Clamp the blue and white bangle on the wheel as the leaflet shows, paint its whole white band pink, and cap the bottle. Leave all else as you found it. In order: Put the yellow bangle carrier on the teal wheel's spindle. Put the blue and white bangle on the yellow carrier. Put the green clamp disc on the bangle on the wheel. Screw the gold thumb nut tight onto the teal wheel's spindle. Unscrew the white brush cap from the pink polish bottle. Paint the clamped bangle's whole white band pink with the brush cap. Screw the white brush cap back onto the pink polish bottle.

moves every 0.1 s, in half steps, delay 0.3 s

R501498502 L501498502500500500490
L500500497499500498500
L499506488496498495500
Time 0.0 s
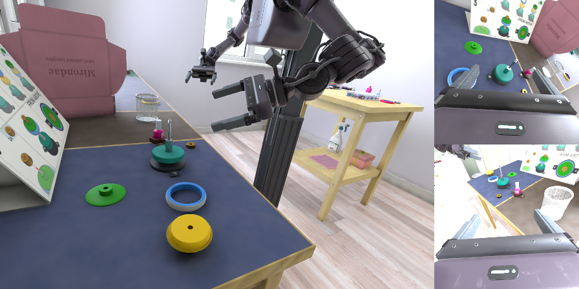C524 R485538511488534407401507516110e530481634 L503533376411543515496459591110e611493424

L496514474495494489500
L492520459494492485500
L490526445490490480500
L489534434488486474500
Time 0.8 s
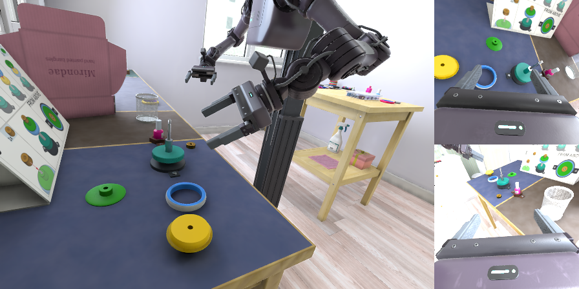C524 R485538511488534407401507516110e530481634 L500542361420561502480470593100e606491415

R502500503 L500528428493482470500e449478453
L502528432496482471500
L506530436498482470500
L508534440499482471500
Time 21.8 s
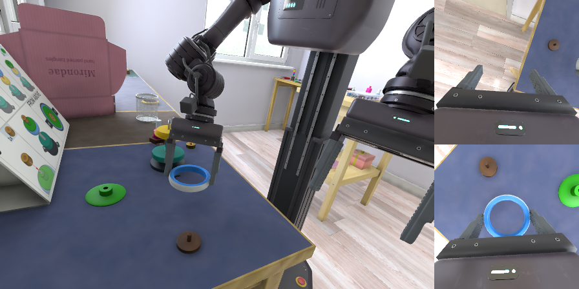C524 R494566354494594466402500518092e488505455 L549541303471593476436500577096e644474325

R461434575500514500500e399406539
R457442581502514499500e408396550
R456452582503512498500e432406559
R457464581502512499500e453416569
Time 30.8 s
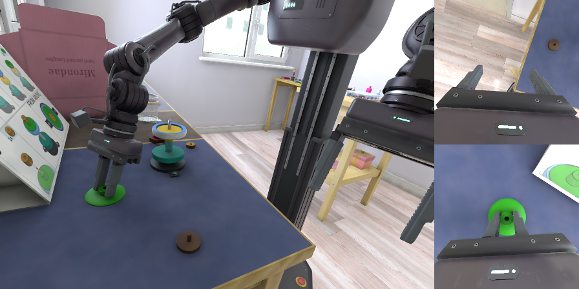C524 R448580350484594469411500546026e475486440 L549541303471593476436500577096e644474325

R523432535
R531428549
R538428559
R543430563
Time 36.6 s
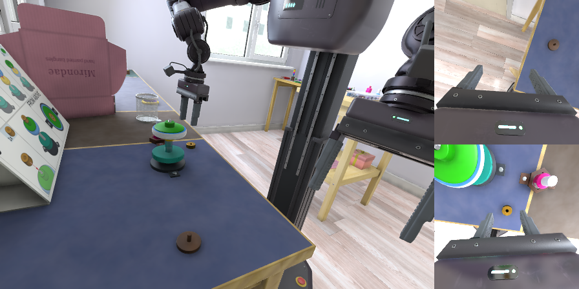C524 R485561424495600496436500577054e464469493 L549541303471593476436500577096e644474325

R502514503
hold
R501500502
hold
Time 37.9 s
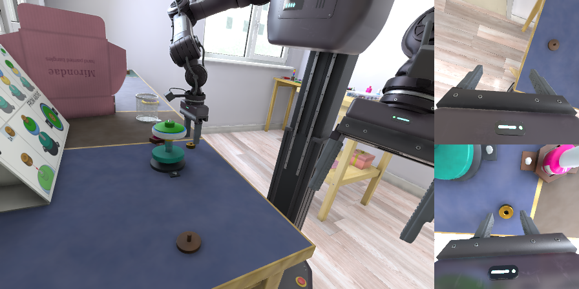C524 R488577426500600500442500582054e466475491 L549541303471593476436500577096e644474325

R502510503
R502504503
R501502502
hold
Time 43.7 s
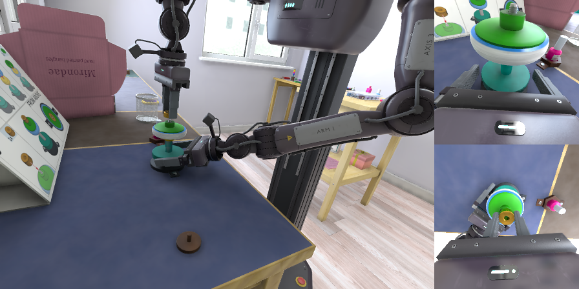C524 R475546393500600500442500581030e458449459 L473574393407532521522500598110e601518357

hold
R503498500500478500500 L501500502498500501494
R503498500500452500500
R503498500500430500500
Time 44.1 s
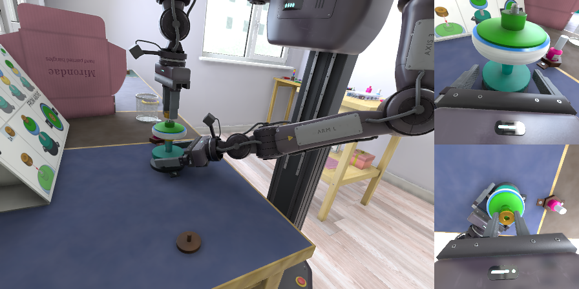C524 R475546393500600500442500581030e458449459 L473574393407532521522500598110e601517357

R503498500500416500500
R503498500500408500500e502478489
R503498500500406500500 L503498500500500500494
R501496502498406501500
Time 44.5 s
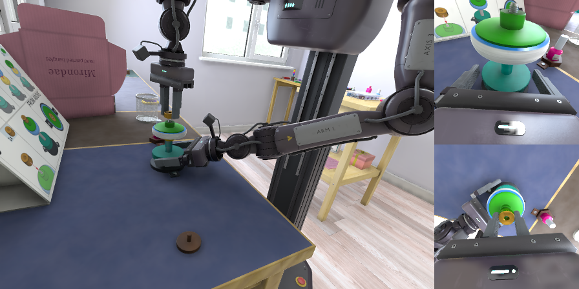C524 R475546393500600500414500551030e458448458 L473575393407532520522500598104e601518357

R503498500500408500500 L503498500500500500494
R503498500500408500500
R500498500500406500500 L502498499500500500494
R501498502500406500500e505474486
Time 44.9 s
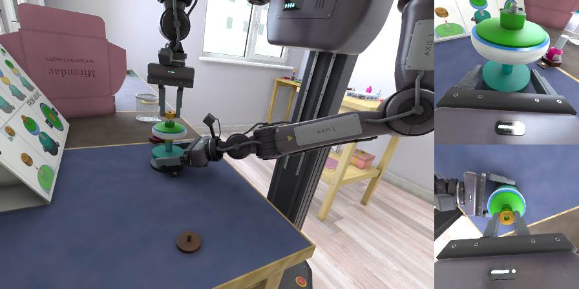C524 R475546393500600500402500481030e458443457 L473575393407532520522500598092e601518357

R503498500500406500500
R503498500500406500500
R503498500500410500500 L501498502501500502494
R503498500500424500500
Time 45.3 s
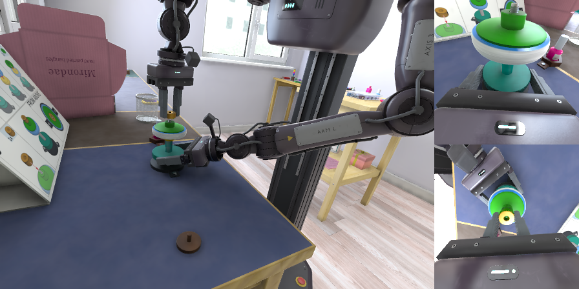C524 R475546393500600500438500421030e459439455 L473575393407532520522500598090e601518357

R503498500500444500500
R501498502500470500500
R501498502500490500500
hold
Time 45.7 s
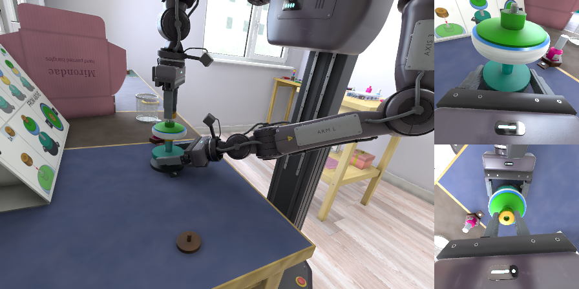C524 R475546392501600500496500400030e460435452 L473575393407531520522500598090e601518357

hold
R503500500498500501500
hold
R503502500
R502502499
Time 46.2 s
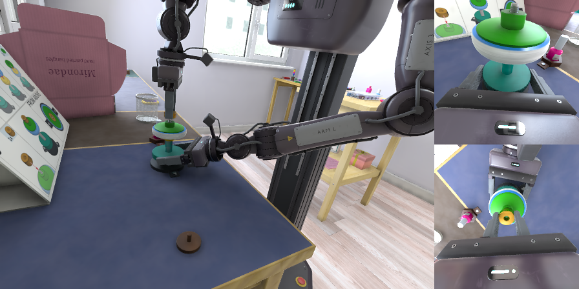C524 R475546392501600500505500400030e460434452 L473575393407531520522500598090e601518357

R502504499
R503506500
R503506500
R501504502
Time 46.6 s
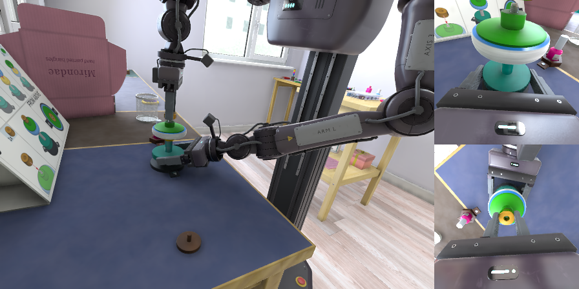C524 R475546392500600500505500400030e460434452 L473575393407531520522500598090e601518357

hold
hold
R503500500500524500500
R503500500500552500500
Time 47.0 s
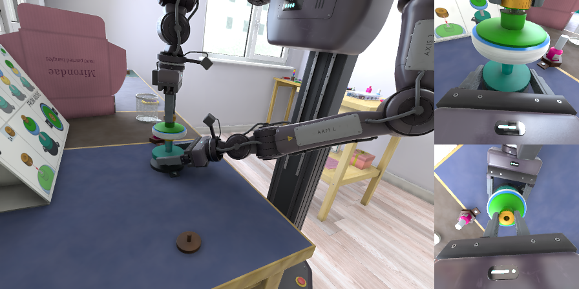C524 R475548392500600500505500400030e460435451 L473575393407531520522500598090e601518357

R503500500500578500500
R503500500500598500500
R503500500500606500500e496522508
R503500500500606500500
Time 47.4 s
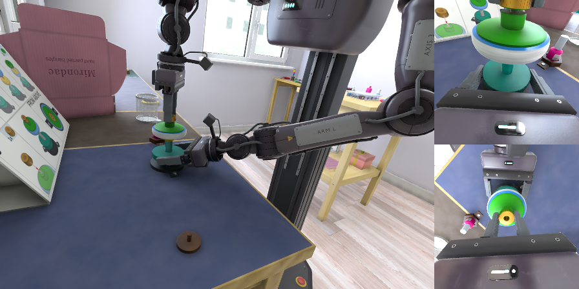C524 R475548392500600500486500401030e460436452 L473575393407531520521500598090e601518357

R503500500500606500500
R503500500500606500500
R503500500500606500500
R503500500500606500500
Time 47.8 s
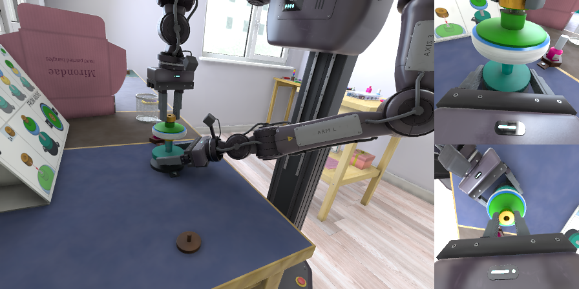C524 R475548392500600500420500439030e459441454 L473575393407531520521500598090e601518357

R503500500500604500500e499518506
R503500500500606500500
R503500500500606500500
R503500500500606500500
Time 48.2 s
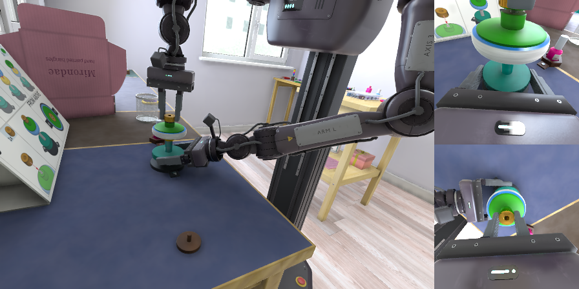C524 R475548392500600500401500517030e458447457 L473575393407531520521500598090e601518357

R503500500500606500500
R503500500500606500500e500502497
R503500500500606500500e501494492
R503500500500606500500
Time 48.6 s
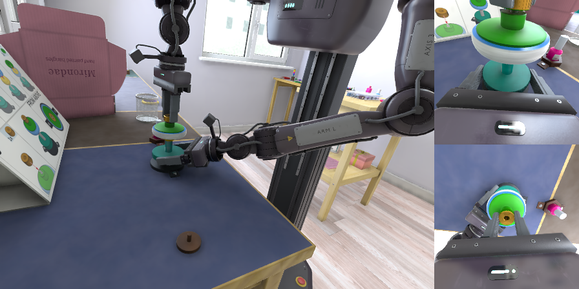C524 R475548392500600500444500583030e458452458 L473575393407531520521500598090e601518357

R503500500500606500500e500502497
R503500500500606500500e500494493
R503500500500606500500
R503500500500606500500e500500497
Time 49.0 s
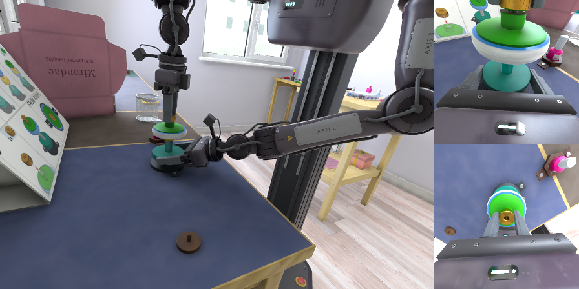C524 R475548392500600500512500599030e458453459 L473575393407531520522500598090e601517357

R503500500500606500500
R503500500500606500500e500498497
R503500500500606500500e501498494
R503500500500606500500
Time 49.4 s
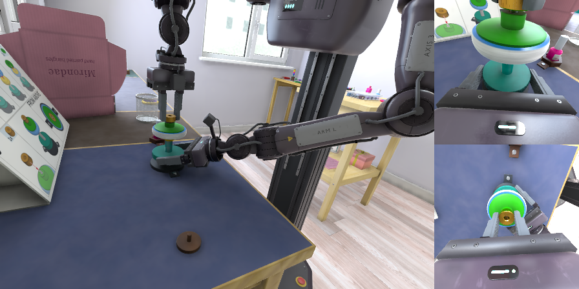C524 R475548392500600500586500551030e458453458 L473575393407531520522500598090e601518357

R503500500500606500500e500500497
R503500500500602500500e501496494
R503500500500586500500
R503500500500564500513
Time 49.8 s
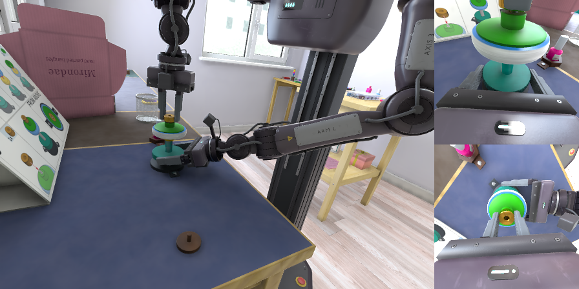C524 R475548392500600500596500472030e458454459 L473575393407531520522500598090e601517357

R503500500500534500500
R503500500500512500500
R503500500500502500500
hold
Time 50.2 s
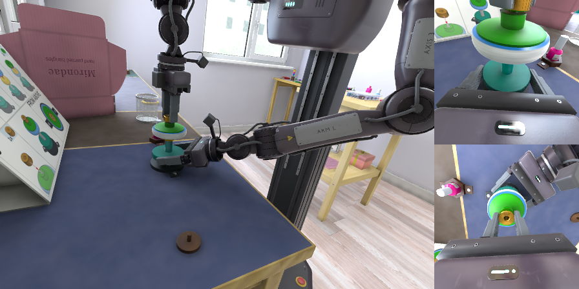C524 R475548392500600500560500420030e458454459 L473575393407531520522500598090e601517357

hold
hold
hold
hold
R501498502500476500500e499492496
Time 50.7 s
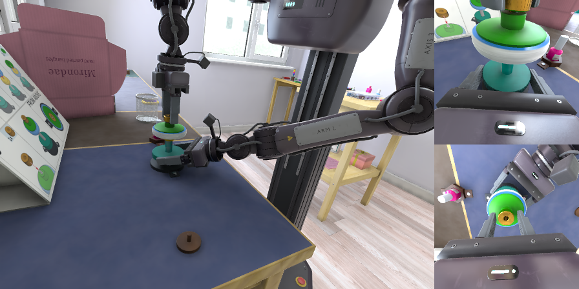C524 R475548392500600500556500417043e458455459 L473575393407531520521500598089e601517357

R501498502500448500500
R503498500500424500500
R503498500500406500500e500480490
R501498502500400500500
R501498502500398500500
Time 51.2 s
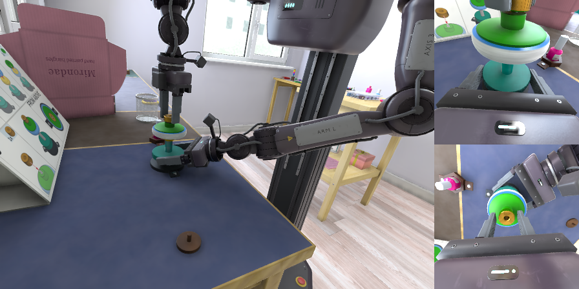C524 R475548392500600500576500435043e458453458 L473575393407531520521500598090e601518357

R503500500500396500500e502480489
R503498500500396500500
R503498500500398500500e500476490
R501498502498398501500
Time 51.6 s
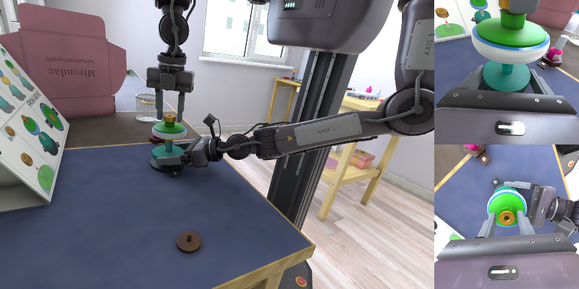C524 R475548392500600501600500506043e458449457 L473575393407531520521500598090e601517357

R501498502500398500500
R501500502500398500500e503476488
R501498502500398500500
R503498500500398500500
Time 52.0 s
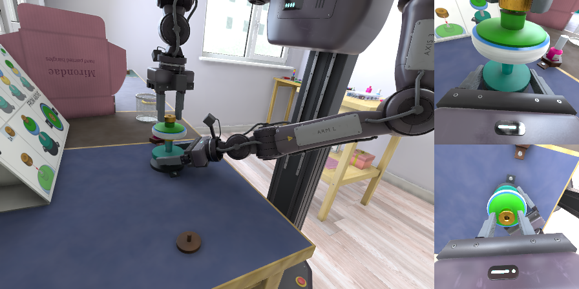C524 R475548392500600500566500575043e459444455 L473575393407531520521500598090e601518357

R503500500500398500500e507476482
R503498500498396501500
R501498502500396500500
R501498502500398500500e502492493
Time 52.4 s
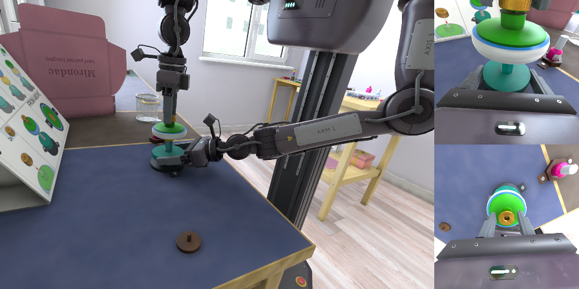C524 R475548392500600500493500600043e459439453 L473575393407531520521500598089e601517357

R501498502500398500500e500500497
R502500503500398500500e498506504
R503500500500398500500
R503498500500398500500e500502497
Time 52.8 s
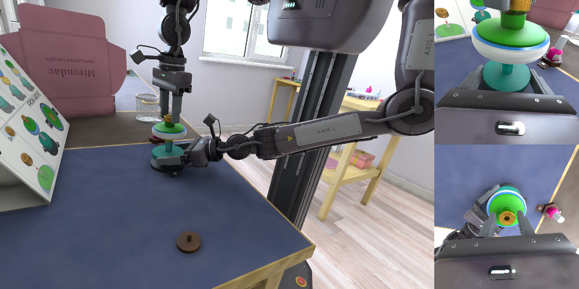C524 R475548392500600500424500565043e461435450 L473575393407531520521500598089e601517357

R503498500500396500500
R501500502500400500500e498504501
R501498502500418500500
R501498502500438500500
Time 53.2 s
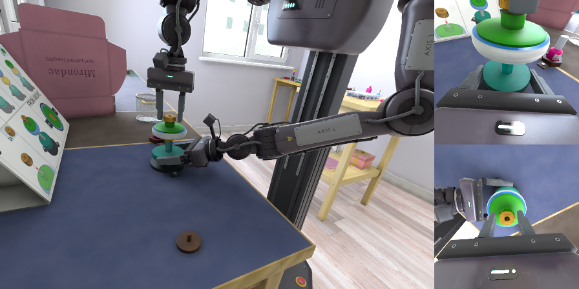C524 R475548392500600500400500492043e461435450 L473575393407531520521500598089e601518357

R503498500500466500500
R503498500500490500500
R501498502
R501498502500500500483
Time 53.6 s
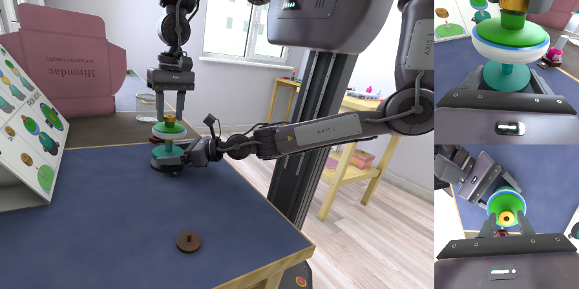C524 R475548392500600500420500440043e461434450 L473575393407531520521500598089e601517357

hold
hold
hold
hold
hold
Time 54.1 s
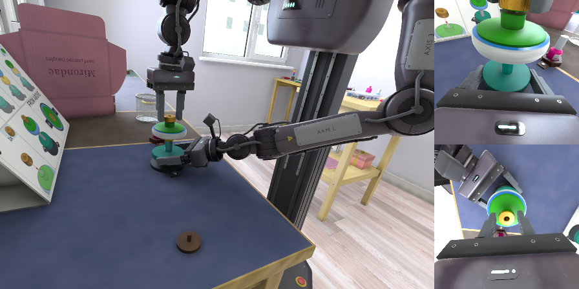C524 R475548392500600500421500438042e461433450 L473575393407531520521500598089e601517357

hold
R501500502500500500494
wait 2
R501500502500524500500
R501500502500552500500
R501500502498576501500
R501500502498594501500
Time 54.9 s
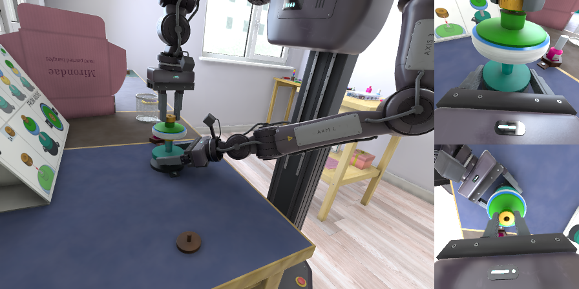C524 R475548392500600500420500440030e461433450 L473575393407531520521500598089e601517357

R501500502500602500500
R501500502500602500500
R501500502500602500500e498520504
R503500500500602500500
